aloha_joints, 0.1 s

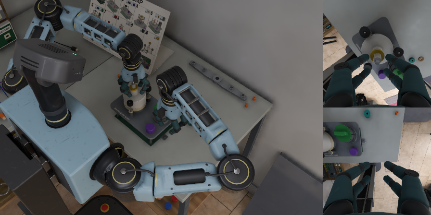R joints 95 51 -76 130 -76 102 -10, 342 -146 260, 0 0 -100, -1 -100 0, 29, tips 18 -22 131, 19 23 131, -19 23 131, -19 -23 131. L joints 107 36 -102 115 -78 82 46, 398 86 198, 0 0 -100, 86 -51 0, 34, tips 19 25 131, 19 -25 131, -19 -23 130, -19 22 130. Torso joints 749. Base. Camera -145 -567 1230, 43 41 -81, 68 -73 0
[1.875, 0.626, -1.784, 2.008, -1.363, 1.438, 0.810, 0.30, 0.019, 0.025, 0.131, 0.019, -0.025, 0.131, -0.019, -0.023, 0.130, -0.019, 0.022, 0.130, 1.659, 0.896, -1.319, 2.260, -1.321, 1.778, -0.167, 0.26, 0.018, -0.022, 0.131, 0.019, 0.023, 0.131, -0.019, 0.023, 0.131, -0.019, -0.023, 0.131, 0.749, 0.000, 0.000, 0.000]

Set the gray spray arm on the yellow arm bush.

[1.876, 0.627, -1.784, 2.007, -1.362, 1.438, 0.810, 0.32, 0.019, 0.026, 0.131, 0.019, -0.026, 0.131, -0.019, -0.025, 0.131, -0.019, 0.025, 0.131, 1.659, 0.896, -1.319, 2.260, -1.321, 1.778, -0.167, 0.26, 0.018, -0.023, 0.131, 0.019, 0.023, 0.131, -0.019, 0.022, 0.131, -0.019, -0.023, 0.131, 0.749, 0.000, 0.000, -0.001]
